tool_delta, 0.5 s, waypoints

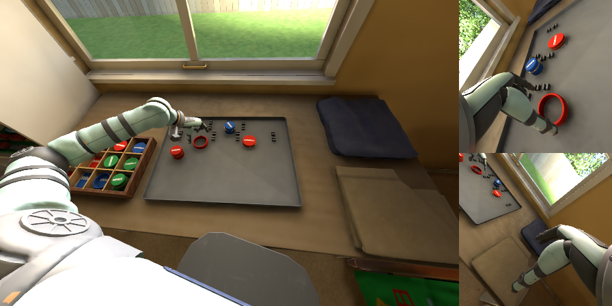R 414 206 9, 0 100 -1, -7 1 100, 81, tips 13 -10 103, 18 89 104, 3 90 105. L -156 491 415, 0 100 0, -78 0 -63, 52, tips 13 5 105, 12 -84 105, 5 -36 63. Camera 548, -5 83 55, 100 6 0

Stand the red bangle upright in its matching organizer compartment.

R500500500500500500500 L499499540500500500499t500499500i500500500m500500499
